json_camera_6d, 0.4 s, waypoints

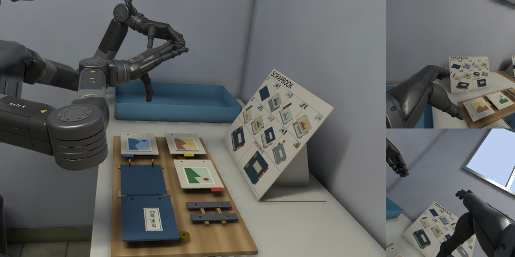R -70 -147 1087, 65 40 65, 53 -85 -2, 96, tips 15 -36 106, 21 130 107, 4 130 108, -13 131 105, -30 123 85. L -95 -279 1341, 26 88 -39, -97 24 -10, 96, tips 15 12 123, 21 -106 124, 4 -106 125, -13 -107 122, -28 -104 102. Base. Camera 521, 10 -93 -36
{"right": {"position": [-0.070, -0.147, 1.087], "rotation": [-0.541, -0.356, 0.762, 0.534, -0.845, -0.016], "gripper": 0.096, "thumb": [0.015, -0.036, 0.106], "index": [0.021, 0.130, 0.107], "middle": [0.004, 0.130, 0.108], "ring": [-0.013, 0.131, 0.105], "little": [-0.030, 0.123, 0.085]}, "left": {"position": [-0.095, -0.279, 1.341], "rotation": [-0.003, -0.404, -0.915, -0.965, 0.241, -0.103], "gripper": 0.096, "thumb": [0.015, 0.012, 0.123], "index": [0.021, -0.106, 0.124], "middle": [0.004, -0.106, 0.125], "ring": [-0.013, -0.107, 0.122], "little": [-0.028, -0.104, 0.102]}, "base": [0.000, 0.000, 0.000]}

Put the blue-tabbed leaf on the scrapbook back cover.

{"right": {"position": [-0.086, -0.087, 1.101], "rotation": [-0.237, -0.627, 0.742, 0.824, -0.534, -0.187], "gripper": 0.096, "thumb": [0.015, -0.037, 0.106], "index": [0.021, 0.129, 0.107], "middle": [0.004, 0.130, 0.108], "ring": [-0.013, 0.131, 0.105], "little": [-0.030, 0.125, 0.083]}, "left": {"position": [-0.095, -0.279, 1.341], "rotation": [-0.002, -0.403, -0.915, -0.965, 0.240, -0.103], "gripper": 0.096, "thumb": [0.015, 0.012, 0.123], "index": [0.021, -0.106, 0.124], "middle": [0.004, -0.106, 0.125], "ring": [-0.013, -0.107, 0.122], "little": [-0.028, -0.104, 0.102]}, "base": [0.000, 0.000, 0.000]}
